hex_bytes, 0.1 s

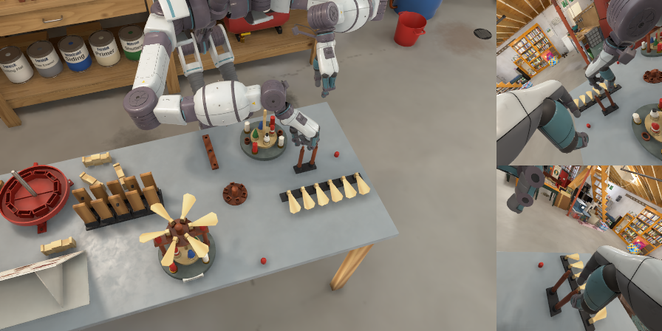R 205 1126 841, 5 100 -2, 89 -6 -45, 12, tips 22 36 154, 23 82 155, 9 54 92. L 273 1023 1024, 1 100 -5, -29 5 96, 22, tips 21 -28 153, 22 -87 154, 9 -54 93. Base. Camera 1299, 0 83 55, 100 0 0

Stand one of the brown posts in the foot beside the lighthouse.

8027FA83C800800800F3180081D8008017E6800800800800800800800800800800D0D800800800800800800800800800800800800
